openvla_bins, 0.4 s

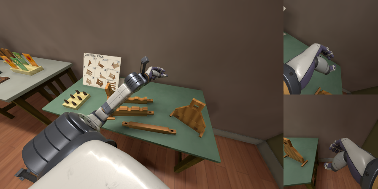R 554 200 302, -31 20 93, 62 -70 36, 53, tips 15 12 124, 21 80 126, 4 81 125, -13 81 122, -27 83 109. L 132 -122 558, 94 6 33, 22 66 -72, 26, tips 15 -26 124, 24 -67 126, 6 -67 125, -10 -40 66, -21 -39 60. Base. Head 40 44. Camera 1421, 0 -72 -69

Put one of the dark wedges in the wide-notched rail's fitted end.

128 128 128 128 128 128 142 128 128 128 128 128 128 128 128 128 128 128 128 128 128 128 54 102 156 119 88 81 69 128 128 128 128 128 128 128 128 128 128 128 128 128 128 128 128 128 128 128 128
